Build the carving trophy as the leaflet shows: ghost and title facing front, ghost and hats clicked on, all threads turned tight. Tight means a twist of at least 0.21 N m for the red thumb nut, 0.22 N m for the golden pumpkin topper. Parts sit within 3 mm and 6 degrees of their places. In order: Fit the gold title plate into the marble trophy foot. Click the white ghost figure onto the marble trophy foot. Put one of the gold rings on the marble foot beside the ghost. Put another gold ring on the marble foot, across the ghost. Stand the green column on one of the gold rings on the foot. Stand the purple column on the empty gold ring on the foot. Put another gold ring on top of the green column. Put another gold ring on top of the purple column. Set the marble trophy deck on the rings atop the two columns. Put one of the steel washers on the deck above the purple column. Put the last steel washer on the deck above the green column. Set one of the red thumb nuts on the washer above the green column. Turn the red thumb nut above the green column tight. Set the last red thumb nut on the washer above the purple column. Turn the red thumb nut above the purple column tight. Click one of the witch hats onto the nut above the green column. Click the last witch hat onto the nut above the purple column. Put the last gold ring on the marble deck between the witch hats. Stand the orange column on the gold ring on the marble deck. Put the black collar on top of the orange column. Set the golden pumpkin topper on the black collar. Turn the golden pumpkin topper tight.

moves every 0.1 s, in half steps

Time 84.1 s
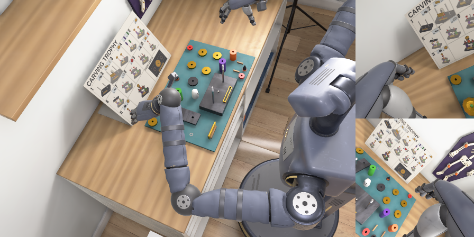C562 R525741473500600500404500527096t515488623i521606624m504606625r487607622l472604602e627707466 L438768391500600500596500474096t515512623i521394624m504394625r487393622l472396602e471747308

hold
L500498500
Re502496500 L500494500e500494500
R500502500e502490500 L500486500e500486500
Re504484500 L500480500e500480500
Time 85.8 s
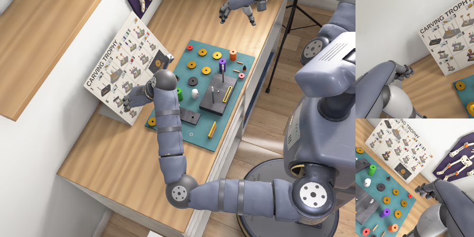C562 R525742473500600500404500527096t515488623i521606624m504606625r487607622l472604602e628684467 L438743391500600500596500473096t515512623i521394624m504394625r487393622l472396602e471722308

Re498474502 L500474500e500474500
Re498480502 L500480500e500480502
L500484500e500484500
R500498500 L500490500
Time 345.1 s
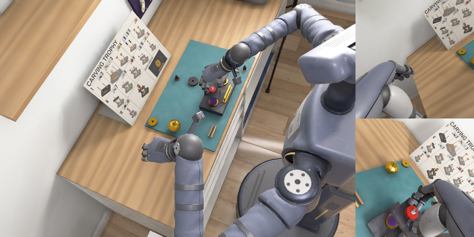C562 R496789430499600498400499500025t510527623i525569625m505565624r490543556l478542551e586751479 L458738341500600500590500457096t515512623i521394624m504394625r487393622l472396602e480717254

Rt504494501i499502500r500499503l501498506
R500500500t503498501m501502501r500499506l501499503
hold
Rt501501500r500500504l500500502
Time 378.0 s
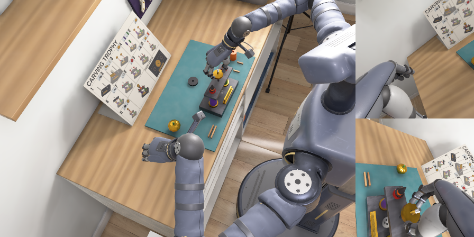C562 R503781442500600500407500463033t515523624i524571625m506571625r490543556l478542551e597735485 L458738341500600500591500458096t515512623i521394624m504394625r487393622l472396602e480717254

R500556500
R500538500
R500518500
Rt501517496i499492498m500491498
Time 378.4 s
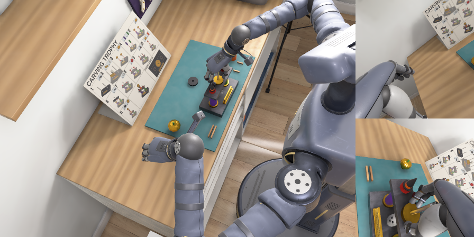C562 R503790442500600500407500463033t514522624i524570625m506570625r490543556l478542551e598738484 L458738341500600500591500458096t515512623i521394624m504394625r487393622l472396602e480717254

Rm500492498
Rt501516496
Rt500512498i499495499m500494498
Rt500504500i500498500m500498500
R500502500t500499500i500501500m500501500
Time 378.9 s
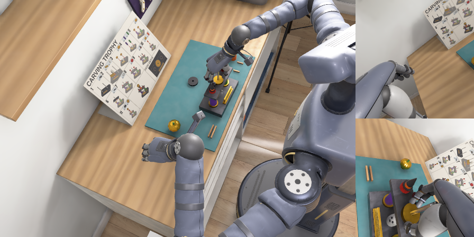C562 R503790442500600500407500463035t514521624i524571625m506571625r490543556l478542551e598738484 L458738341500600500591500458096t515512623i521394624m504394625r487393622l472396602e480717254

Rt500498500i500502500m500502500
Rt500497500i500503500m500503500
Rt500496500i500504500m500504500
Rt501493500i500506500m500508500r500498504l500498504
Rt501492500m500508500r500499503l500499503
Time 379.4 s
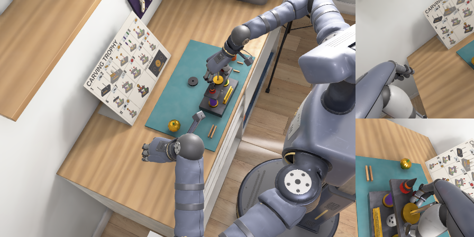C562 R503790442500600500407500463042t514518624i524576625m506576625r490543556l478541551e597738484 L458738341500600500591500458096t515512623i521394624m504394625r487393622l472396602e480717254

Rt501492500m500507500r500498507l501498506
R502484500i500502500r500499504
R500456500t501499500i499500500r500498506l501499505
R498424500t500506500i500497500m500496500r500499504
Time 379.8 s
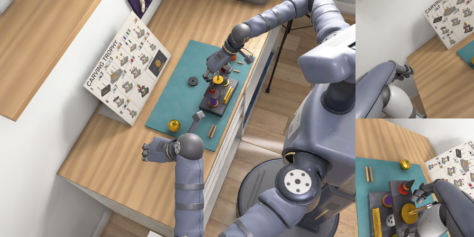C562 R503786442500600500407500463054t515511624i524579625m506582625r490541563l479539558e598736485 L458738341500600500591500458096t515512623i521394624m504394625r487393622l472396602e480717254

R500402500500496500500e493462512
R510410523500492500500t500506500m500495500
R522436556500490500500t500501500m500499500
R532474585500488500500t500509499i499495499m500496499r500500499l500500499
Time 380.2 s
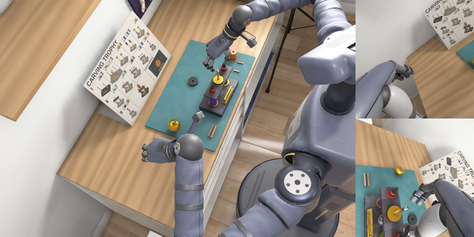C562 R505768447500600500409500458044t515517624i524576625m506577625r490540566l479539559e600728487 L458738341500600500591500458096t515512623i521394624m504394625r487393622l472396602e479717254

R539508597500486500500t500499500i499500500m500499500r500500501l500500501
R539530599500486500500t500508499i500496500m500496499r500500499l500500499
R537542595500486500500t500497501i500502501m500500501r500500501l500500501
R535550591500486500500
